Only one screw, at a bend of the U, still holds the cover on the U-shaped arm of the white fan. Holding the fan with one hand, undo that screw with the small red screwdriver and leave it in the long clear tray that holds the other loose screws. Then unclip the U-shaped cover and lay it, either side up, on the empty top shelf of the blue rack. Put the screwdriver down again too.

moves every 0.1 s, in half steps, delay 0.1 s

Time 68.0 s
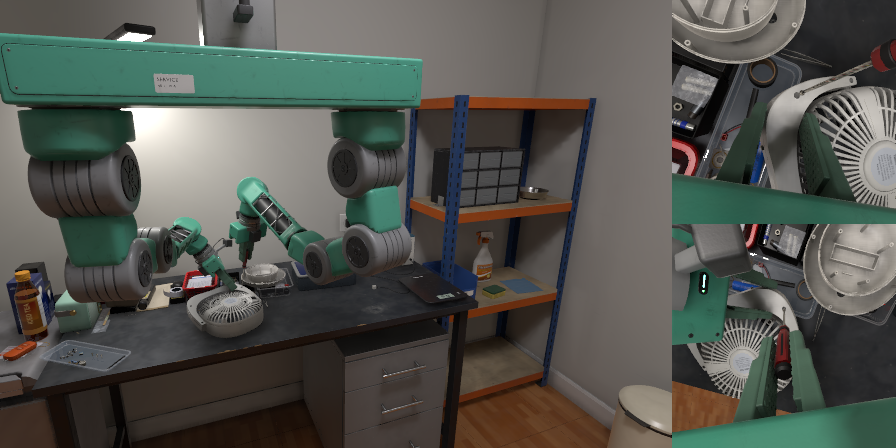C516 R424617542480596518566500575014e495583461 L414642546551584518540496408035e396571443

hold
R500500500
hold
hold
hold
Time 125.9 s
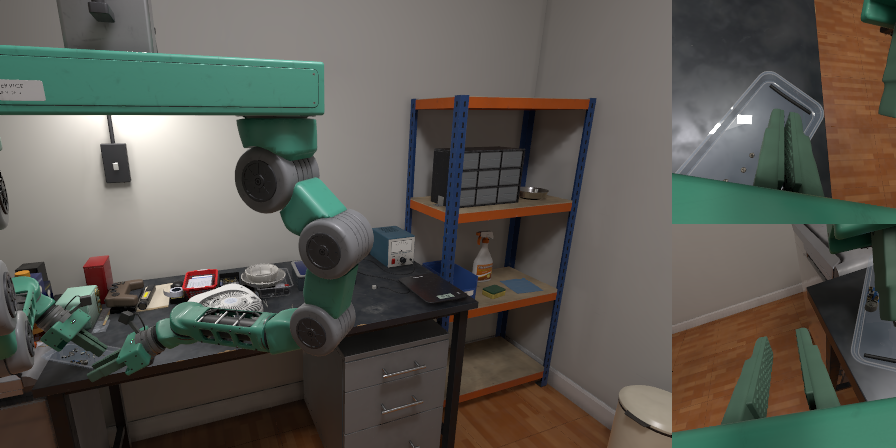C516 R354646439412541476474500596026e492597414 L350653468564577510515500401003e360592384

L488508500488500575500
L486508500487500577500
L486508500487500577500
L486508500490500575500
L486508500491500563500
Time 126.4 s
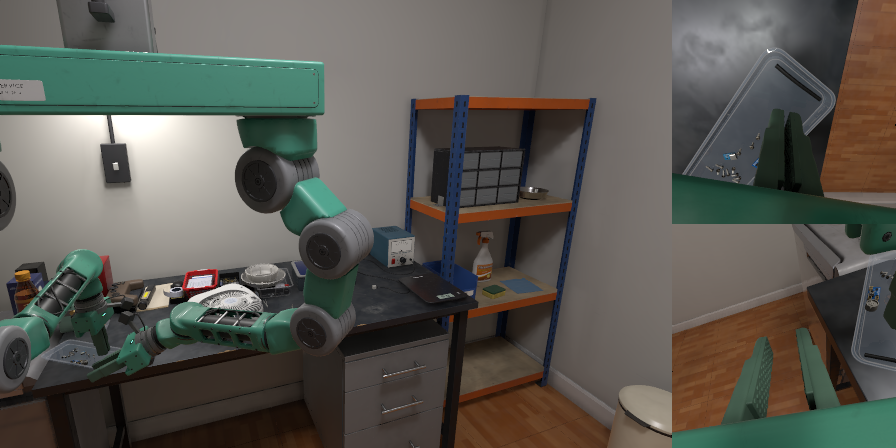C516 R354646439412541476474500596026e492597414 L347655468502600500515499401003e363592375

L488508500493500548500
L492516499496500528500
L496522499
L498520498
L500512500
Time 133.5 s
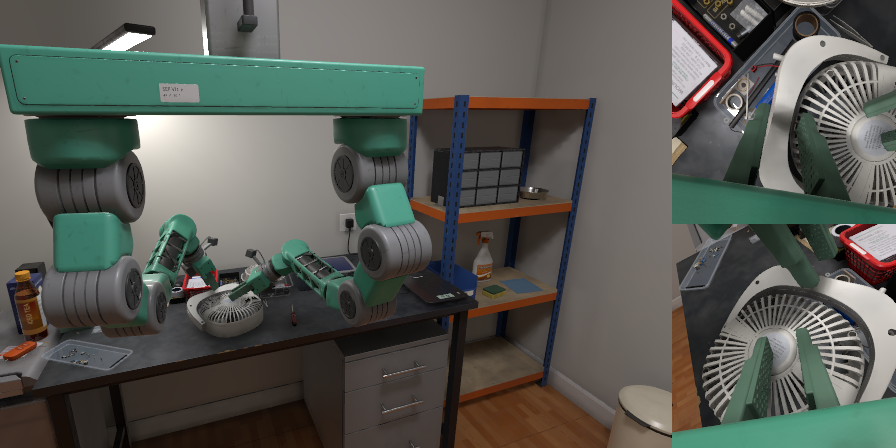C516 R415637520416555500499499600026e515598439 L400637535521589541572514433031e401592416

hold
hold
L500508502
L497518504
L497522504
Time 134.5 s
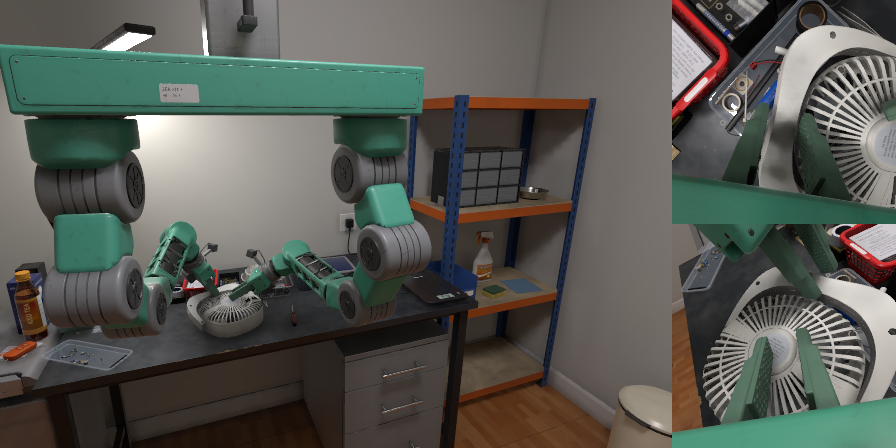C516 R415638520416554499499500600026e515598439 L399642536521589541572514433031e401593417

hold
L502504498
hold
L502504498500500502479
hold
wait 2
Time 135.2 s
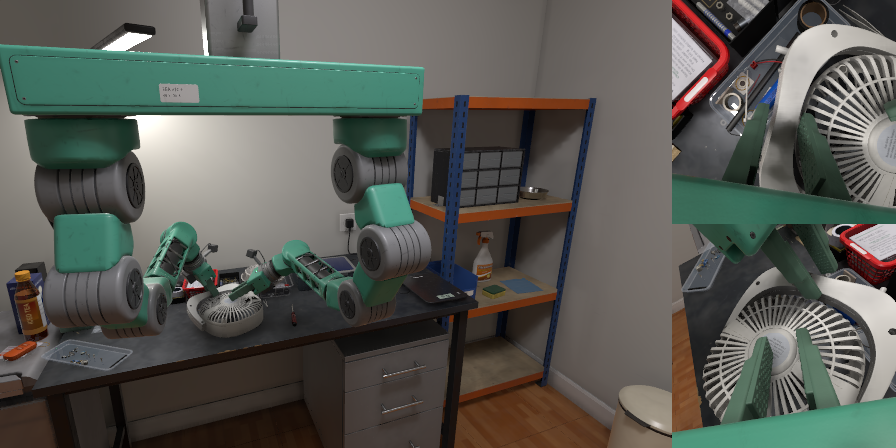C516 R415638520416554499499501600026e515598439 L399642536520589541572515433031e401593417

hold
hold
hold
hold
hold
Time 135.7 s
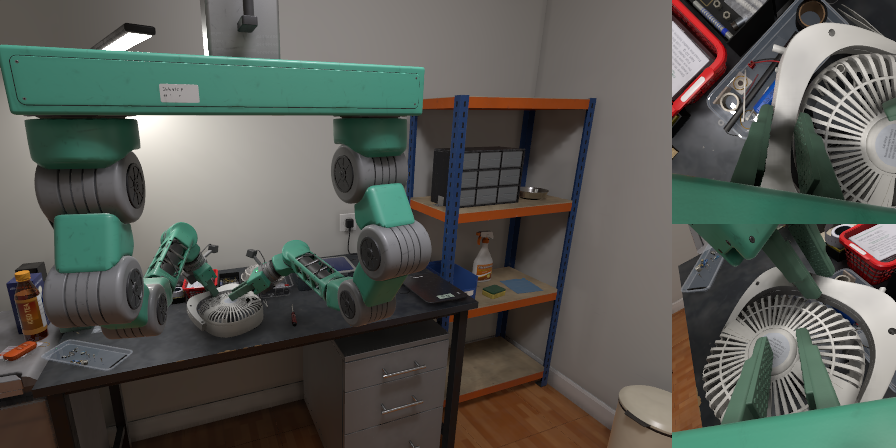C516 R415637521416554499499500600026e515598439 L399643536520589540572514433023e401593417

hold
hold
hold
L500492500503500505500
L502486498507500507500
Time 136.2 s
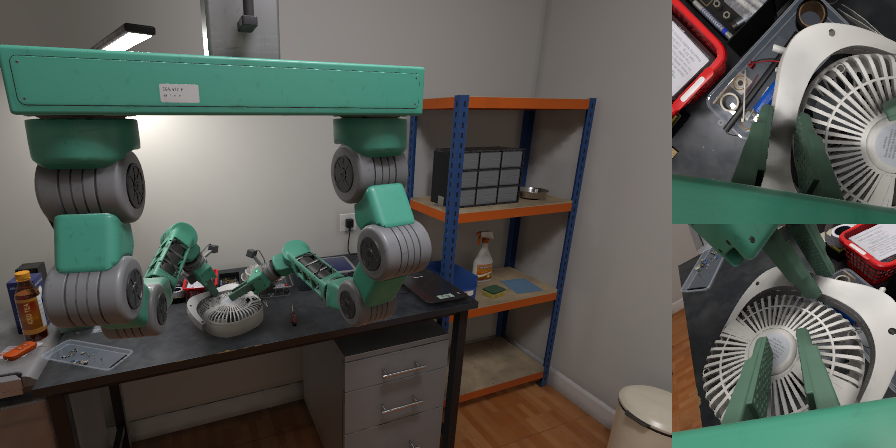C516 R415637521416554499499500600026e515598439 L399643536520589541573514433023e401593417

L503480496511500510500
L505478497511500510500
L505480497509500509500
L507478495509502507500
L507478495507502507500
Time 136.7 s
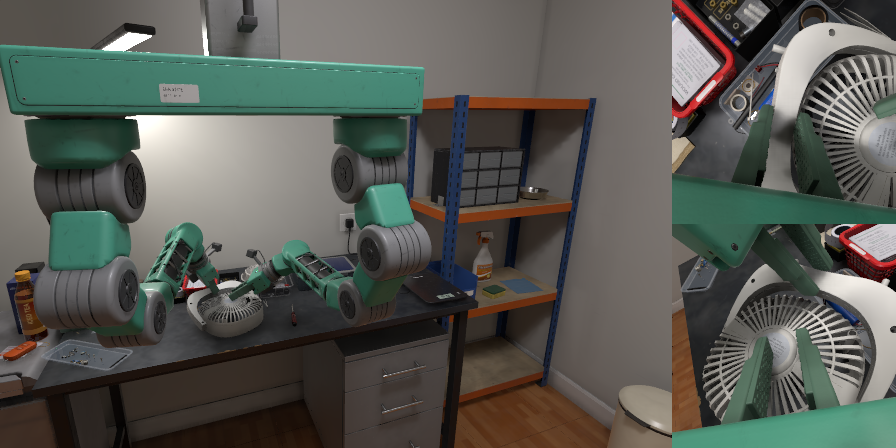C516 R415637521416554499499500600026e515598439 L400639535511587549571527435023e403594411

L507478493507502507500
L507480493507500507500
L507480493507500507500
L509476491505500505500
L509476491505502505500
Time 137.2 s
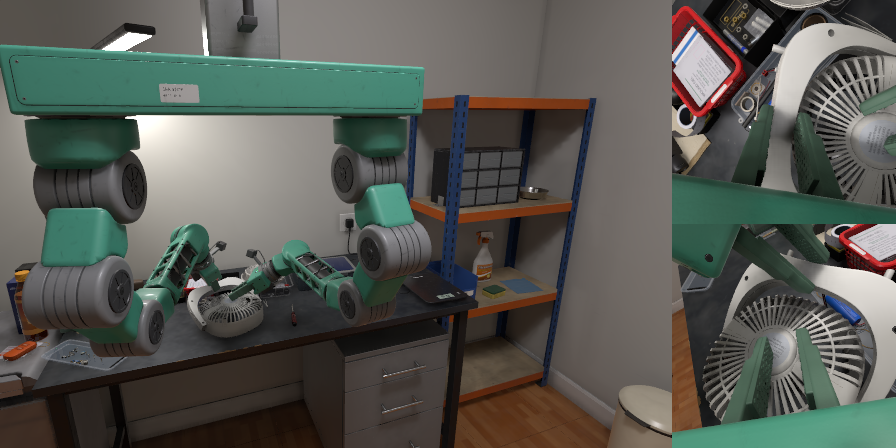C516 R415637521416554499499500600026e515598439 L401636534503583556568539438023e404595405

L509478491507502507500
L507480493507500507500
L507482491505500507500
L507482493505500505500
L507486495
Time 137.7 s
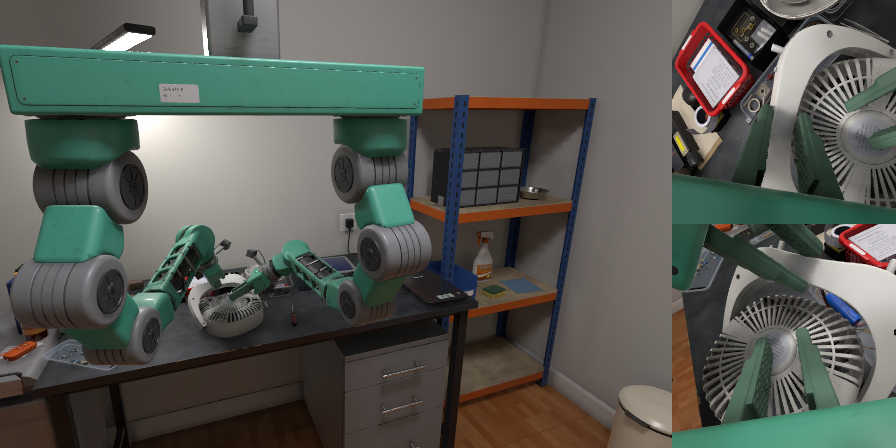C516 R415637521416554500500500600026e515598439 L403632532497579562564549441023e404595400

hold
L502492498
L500492498498500498500
hold
L500494498
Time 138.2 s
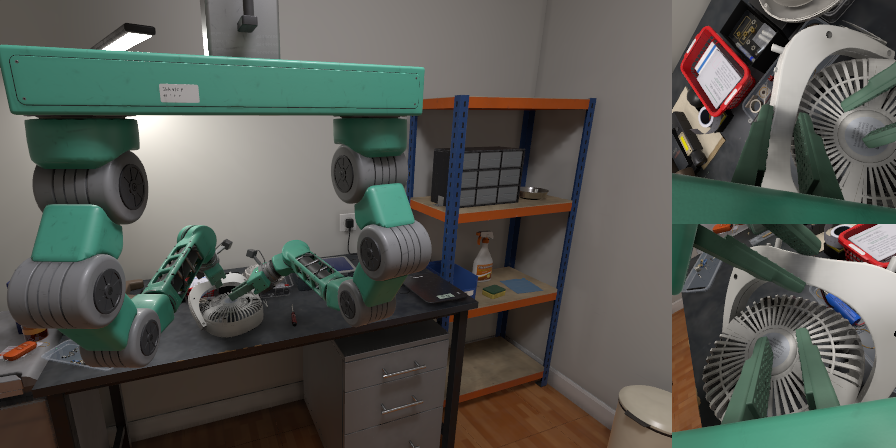C516 R415637521416554500500500600026e515598439 L404631532497578563563550441023e404596398

hold
L500498500500500500510
L500498500500500500509
hold
hold
hold
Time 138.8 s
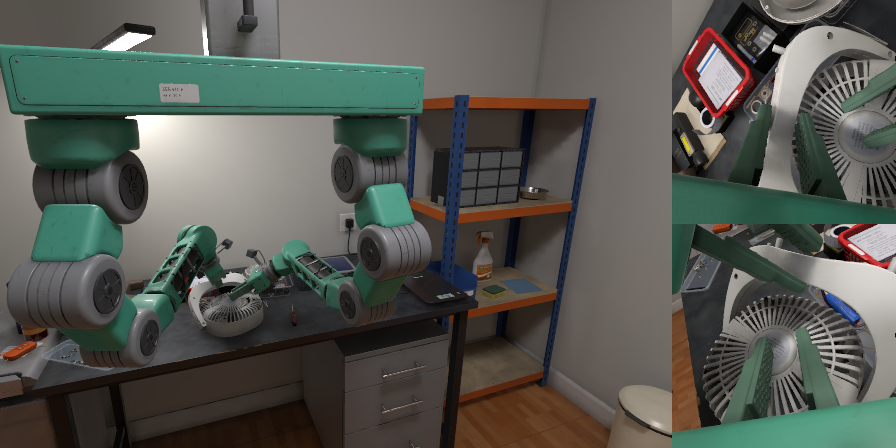C516 R415637521416554500500500600026e515598439 L404630532496577563563551441029e404595398

hold
hold
hold
hold
hold
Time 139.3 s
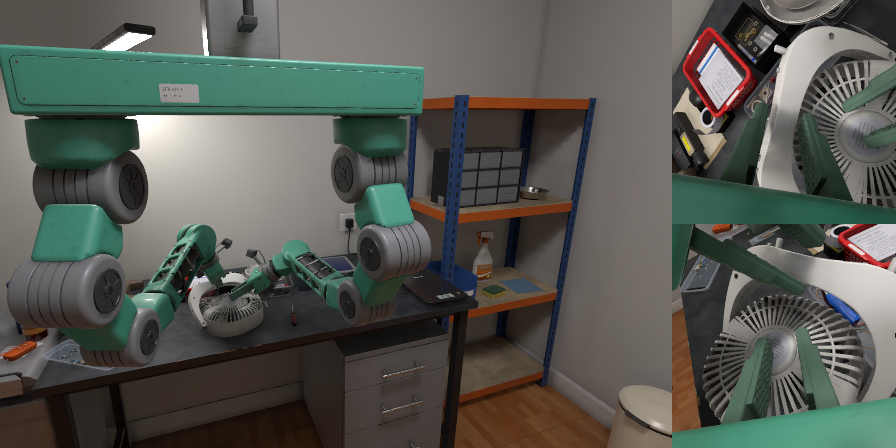C516 R415637521416554500500500600026e515598439 L403630532496578563563551441032e404595398

hold
hold
L507494493
L516478484
L518474474499508510500
L509486465496524530500
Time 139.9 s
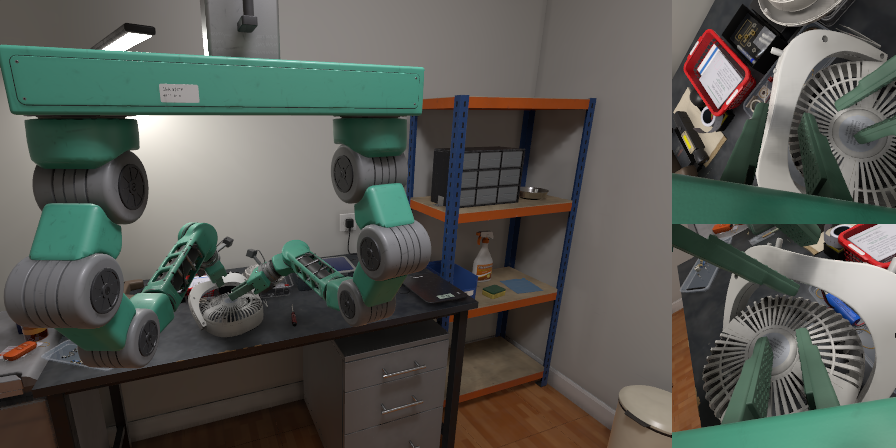C516 R415637521416554500500500600026e515598439 L405628530496578563563551441032e404595397

L496504457493542550500
L485514447490558569500
L480520443485566579500
L480520441481568582500
L480518443477568582500
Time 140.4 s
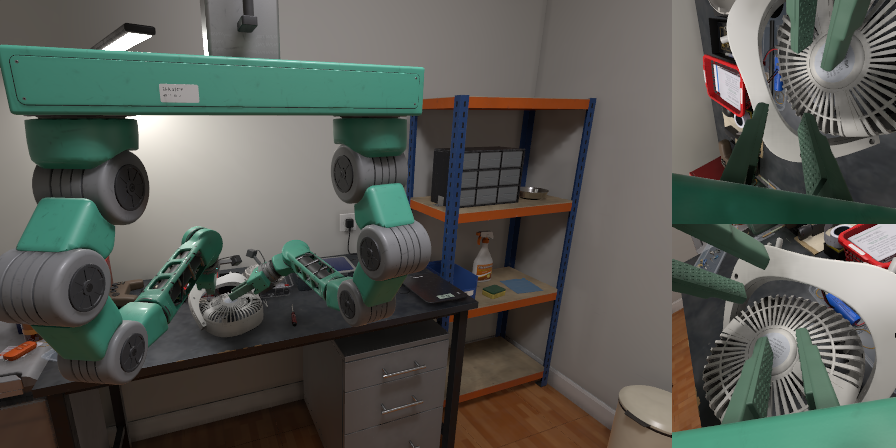C516 R415637521416554500500500600026e515598439 L403630518482577561499562421032e403595387

L480518441473568581500
L480520441469566578500
L482518443465562574500
L483520459472548559500
L484526488483528534500
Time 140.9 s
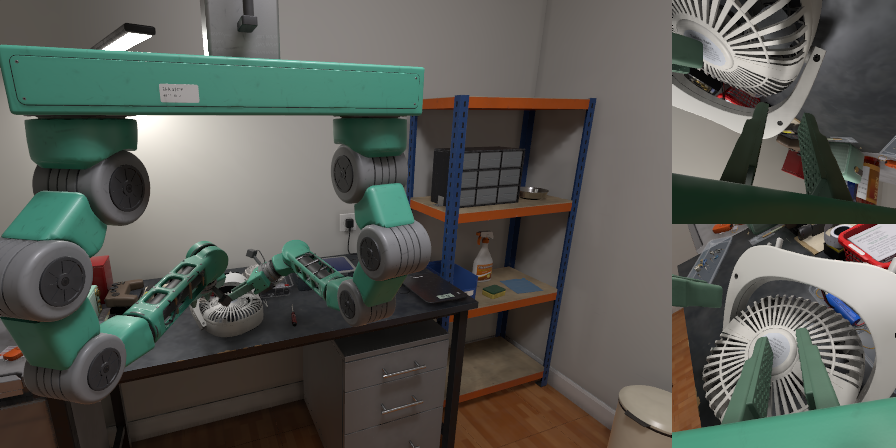C516 R415637521416554500500500600025e515598439 L397634503464574557426514435032e399593376

L487524504492510515500
L493512505497502504500
L500502500
hold
hold
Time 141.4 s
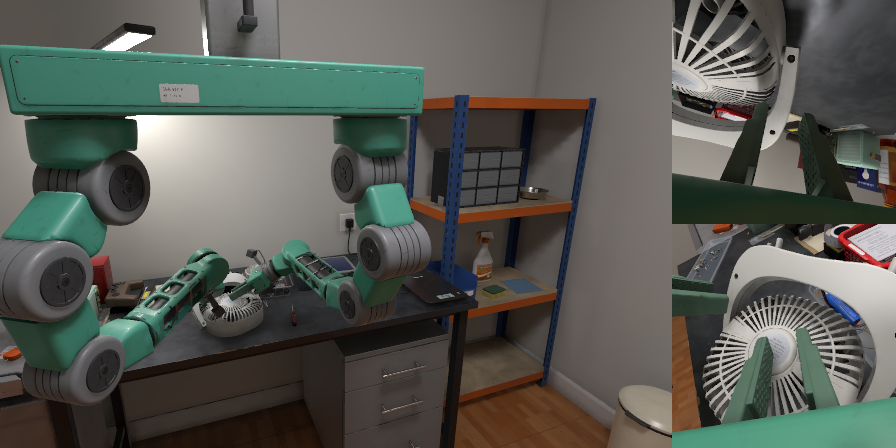C516 R415637521416554500500500600026e515598439 L395637504461573556420503441032e399594375

hold
hold
hold
L503502496
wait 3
L497506506500502500500
L494510513500502502500
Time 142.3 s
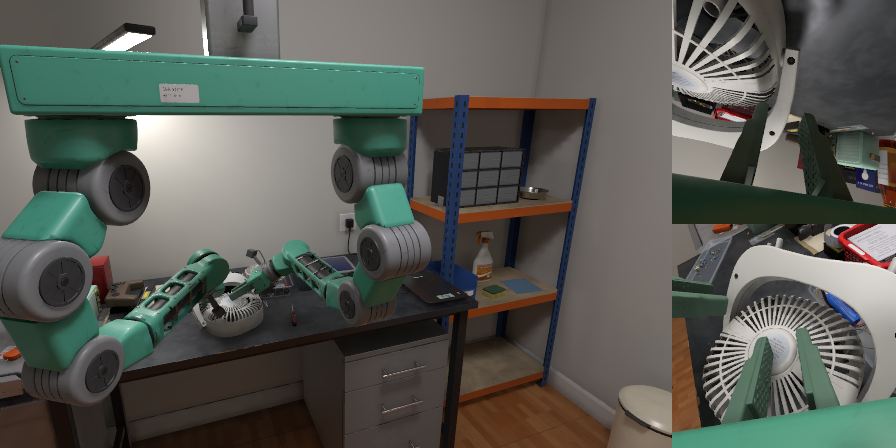C516 R415637521416554500500500600026e515598439 L395638503461573556420503441032e399594375

L494514513500502502500
L494512511
L495514507
L495512507
hold
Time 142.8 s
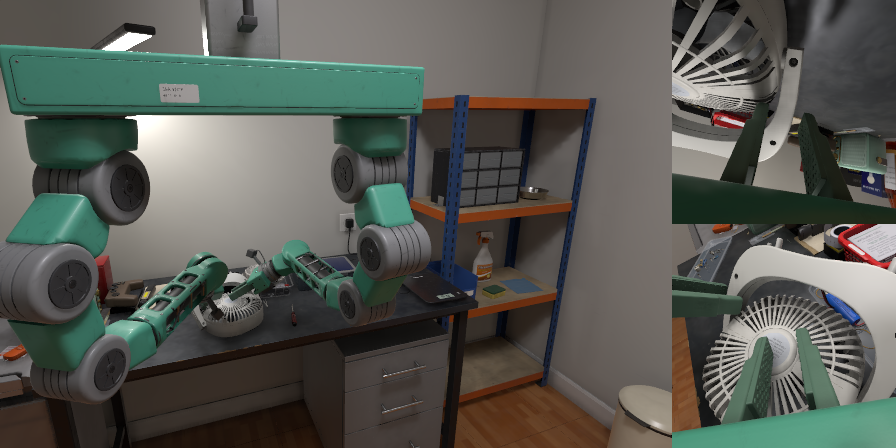C516 R415637521416554500500500600026e515598439 L393641507461573557419502442032e400595377

hold
hold
hold
L500502500500500500478
hold
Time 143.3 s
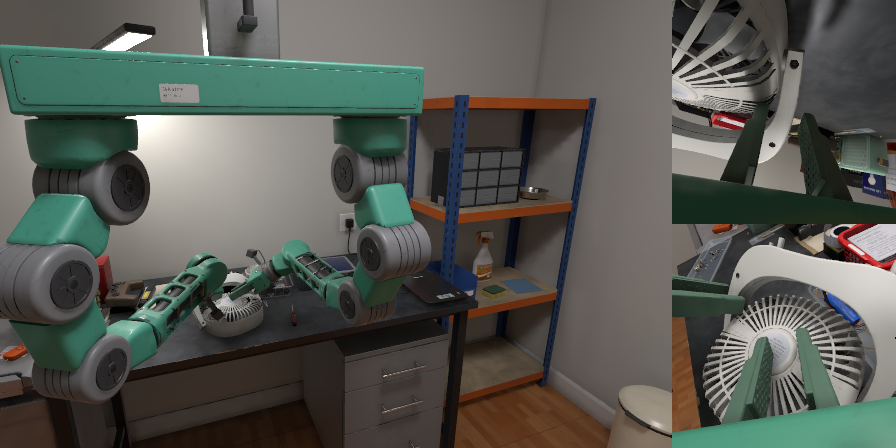C516 R415637521416554500500500600026e515598439 L393641507461572557419503442032e401595378

hold
L500502498
hold
L500502498
hold
hold
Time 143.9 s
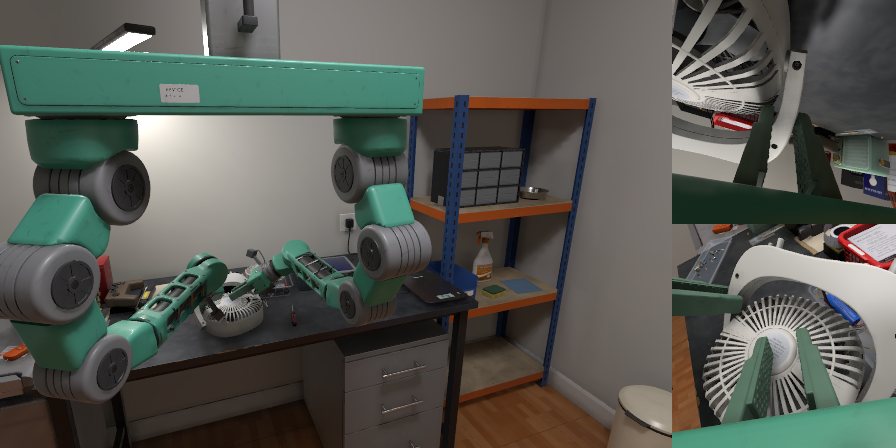C516 R415637521416554500500500600026e515598439 L394641507462572557419503442021e401595378

hold
hold
hold
hold
L499498496
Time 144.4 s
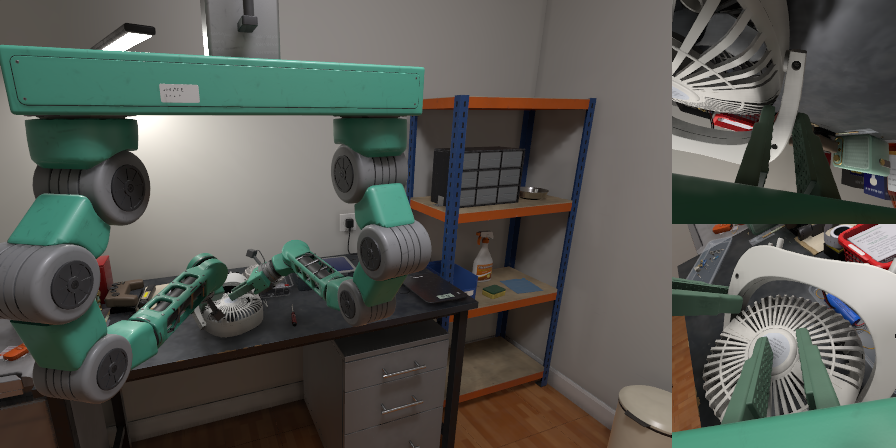C516 R415637521416554500500500600026e515598439 L394642507461572557418502442019e401595378

L501496494
hold
L503494494
L503492494
L503490494
L503488496
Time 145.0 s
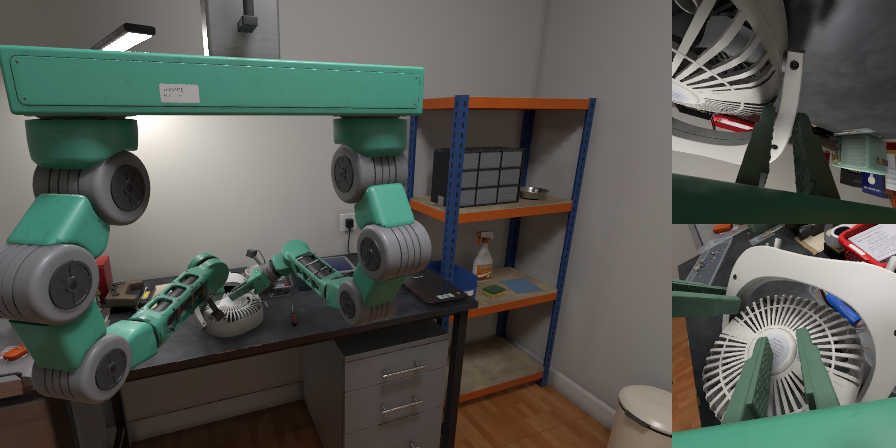C516 R415637521416554500500500600026e515598439 L394642506461573556419501442019e400595378

L504486499
L504484499
hold
L504482501
L504480499
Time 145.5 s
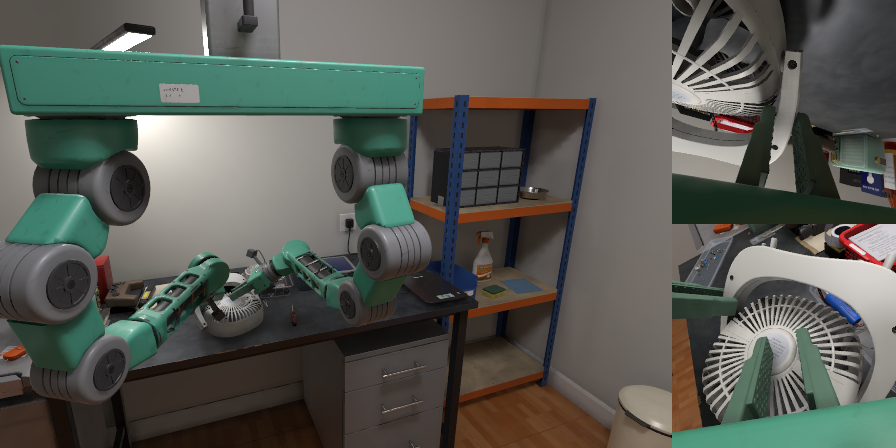C516 R415637521416554499499500600026e515598439 L395641505461573556419501442019e400595377

L506480499
R503522494 L504480499
hold
L502486500
hold
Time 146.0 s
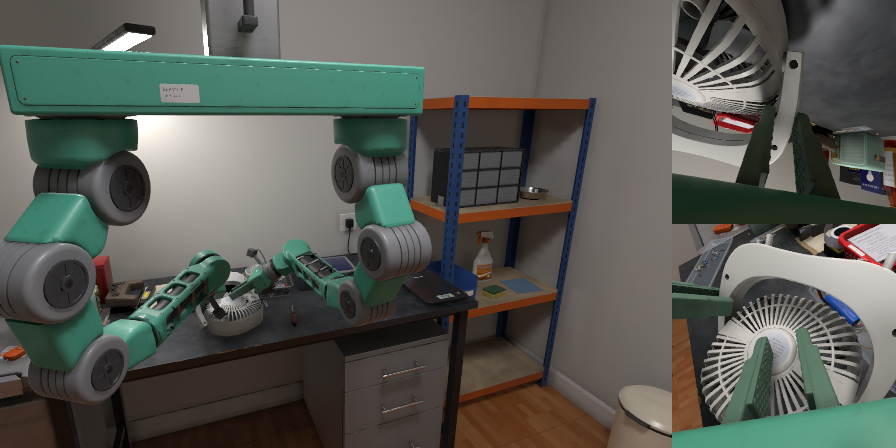C516 R415637521416554499499500600025e515598439 L395639505461573556419501442019e400594377

hold
hold
L502490498
L503494496
L500498498
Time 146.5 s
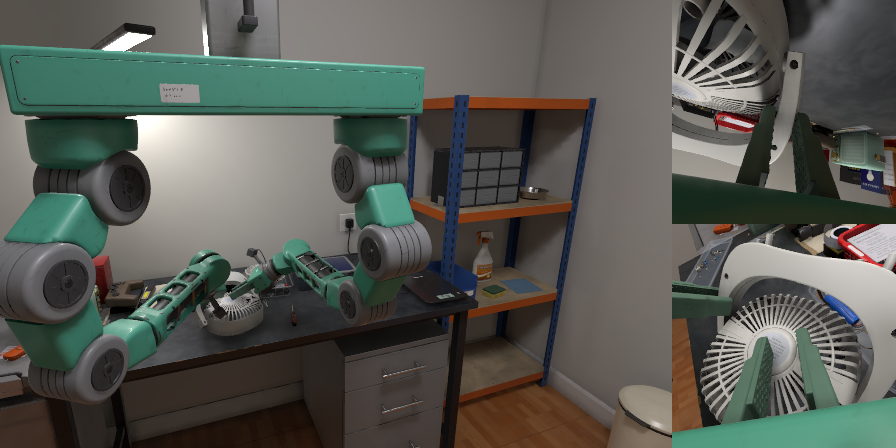C516 R415637521416554500500500600025e515598439 L396639505461573556419501442019e400594377

L500502498
L500504498
L502504498
L502504498
hold
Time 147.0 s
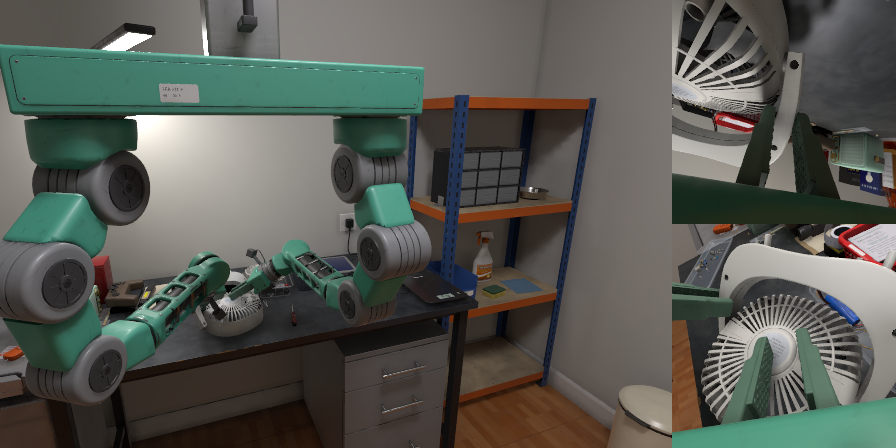C516 R415637521416554500500500600026e515598439 L395640505461573557419502442019e400594376

hold
hold
L502502500502500500514
hold
hold
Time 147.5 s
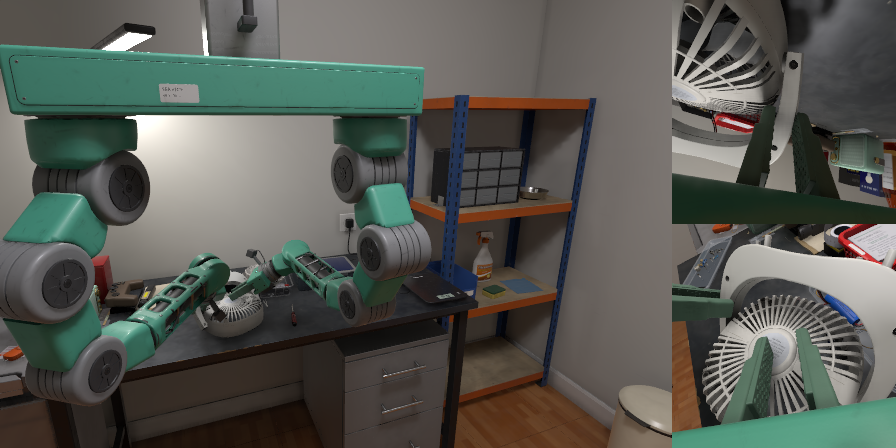C516 R415637521416554500500500600025e515598439 L395641505461572557419502441019e400595376

hold
hold
L501506496498500500500
hold
hold
